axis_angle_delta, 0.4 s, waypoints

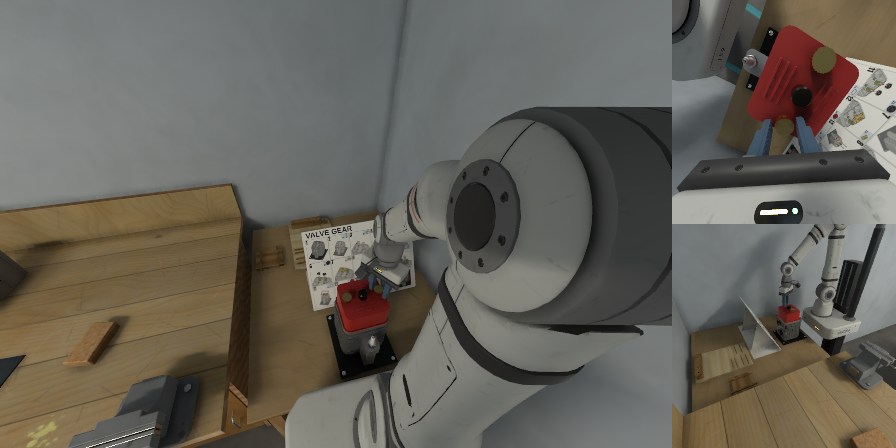R 338 -63 243, 0 0 -100, 82 58 0, 34. Base. Camera 7 132 785, 75 -16 -64, -21 -98 0

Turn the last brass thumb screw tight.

position: 0.0 0.0 0.1; rotation: -0.22 -0.92 0.31 0.3; gripper: 0.0
base: 0.0 0.0 0.0
